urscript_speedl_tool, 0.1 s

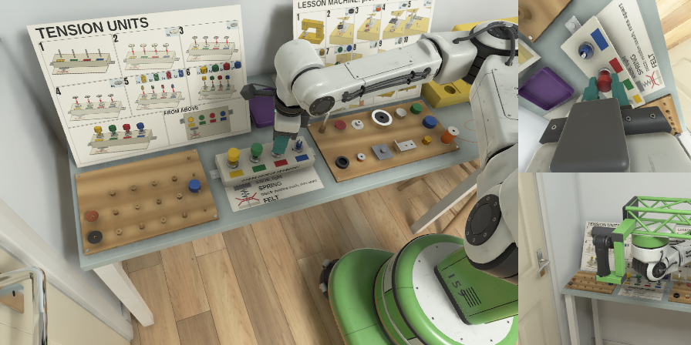R 123 638 504, 1 100 0, -6 0 -100, 26. Base. Camera 704, 10 83 54, 99 -12 0

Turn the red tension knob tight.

speedl(in_tool([0.000, 0.000, 0.000, -0.02, -0.02, -0.02]), a=5)
rq_move(192)
set_base([0.000, 0.000, 0.00])
